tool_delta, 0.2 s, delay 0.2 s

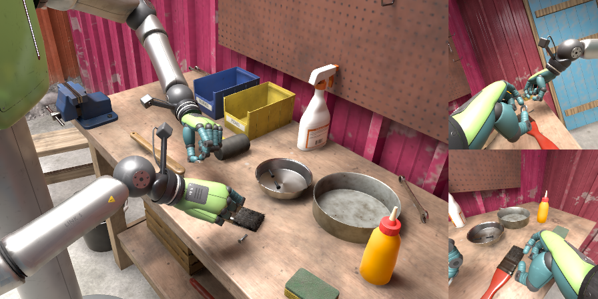R -1 564 631, 28 80 53, 94 -12 -32, 8, tips 17 31 107, 18 63 108, 6 44 73, -10 41 65, -22 39 59. L -54 532 732, 9 69 -72, -54 64 54, 6, tips 18 -31 107, 18 -61 108, 6 -44 69, -10 -41 61, -21 -40 55. Camera 636, 0 56 83, 100 0 0

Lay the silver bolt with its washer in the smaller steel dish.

R482520494497472516501t500500500i500500500m500500501r500499501l501500500 L502506492500500500496t500498499i501503499m500500500r500500500l500501500
